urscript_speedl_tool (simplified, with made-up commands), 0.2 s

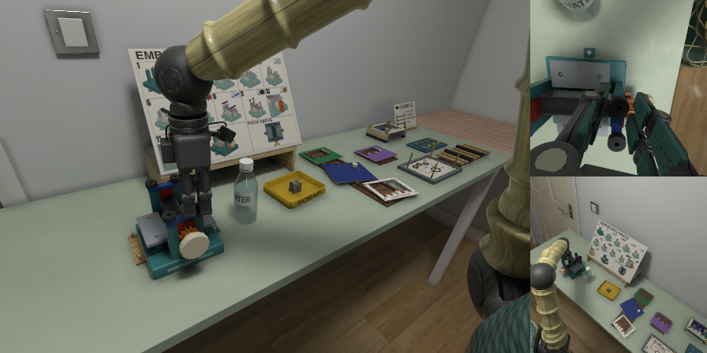R -120 307 435, 0 100 -1, 34 -1 -94, 32. Base. Camera 458, 2 49 87, 100 -5 0

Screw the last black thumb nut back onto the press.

speedl(in_tool([0.005, 0.008, -0.099, 0.02, 0.01, -0.02]), a=5)
rq_move(182)
set_base([0.000, 0.000, 0.00])
